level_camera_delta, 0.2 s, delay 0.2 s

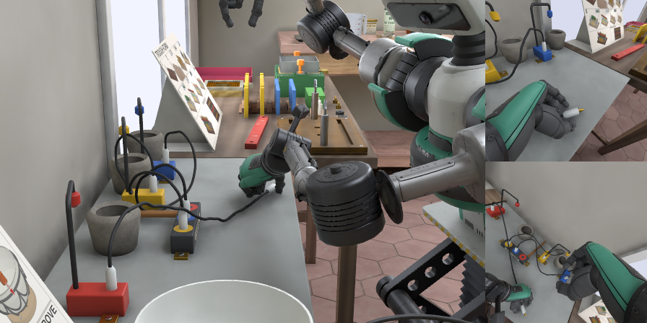R -4 120 1271, 0 100 0, -98 0 -18, 16, tips 15 25 124, 16 68 126, 6 44 74, -10 41 66, -21 39 60. L 54 478 1318, 29 78 56, 89 0 -46, 16, tips 15 -26 125, 15 -68 125, 6 -44 74, -9 -40 66, -21 -39 59. Base. Camera 1343, 0 30 95, 100 1 0

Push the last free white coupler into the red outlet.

R500500500500500500499t500500500i499500500m500500500r500499499l500500500 L499501500500500500491t500493500i500505500m500500500r500500500l500500500 B500500500
